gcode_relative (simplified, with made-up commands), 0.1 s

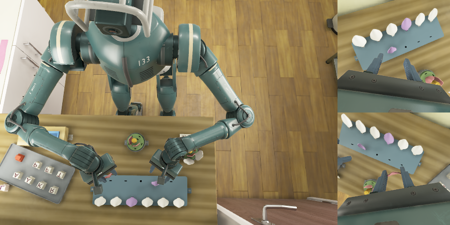R 497 -71 159, 25 18 -95, 58 -81 0, 36. L 488 117 119, 40 -28 -87, -56 -83 1, 57. Base. Camera 489 152 1087, -26 0 -97, -3 100 0

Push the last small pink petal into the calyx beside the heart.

T1 G91 G1 X-14.7 Y7.7 Z3.0 A0.6 B-0.4 C8.9 S29.6
T2 G91 G1 X18.9 Y17.4 Z-2.8 A-0.2 B-0.3 C6.7 S57.3
